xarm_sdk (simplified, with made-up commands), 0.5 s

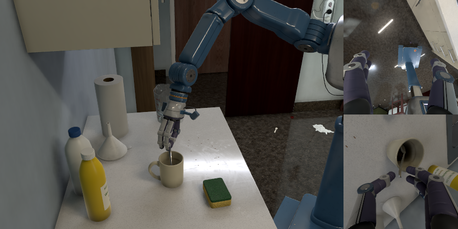R 635 -492 116, 43 1 -90, 90 13 42, 23, tips 0 -20 145, 12 19 146, -12 19 147. L 547 225 384, 0 0 -100, 0 -100 0, 126, tips 0 75 145, 12 -74 147, -12 -74 147. Camera 1310 17 707, -70 -51 -49, -57 82 -3
right.set_servo_cartesian([634.5, -491.8, 116.0, 154.8, 2.6, 97.3])
right.set_gripper_position(152)
right.move_thumb(0.0, -20.4, 145.5)
right.move_index(11.5, 19.4, 146.4)
right.move_middle(-11.5, 19.3, 146.9)
left.set_servo_cartesian([546.8, 225.1, 384.3, -180.0, 0.2, 0.0])
left.set_gripper_position(850)
left.move_thumb(0.0, 75.2, 145.4)
left.move_index(11.5, -74.1, 146.5)
left.move_middle(-11.5, -74.1, 146.5)

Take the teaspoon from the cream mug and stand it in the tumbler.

right.set_servo_cartesian([634.3, -492.1, 115.3, 154.9, 2.7, 97.2])
right.set_gripper_position(27)
right.move_thumb(0.0, -10.6, 145.4)
right.move_index(11.5, 10.6, 146.4)
right.move_middle(-11.5, 8.0, 147.0)
left.set_servo_cartesian([546.9, 225.1, 384.2, -180.0, 0.1, 0.0])
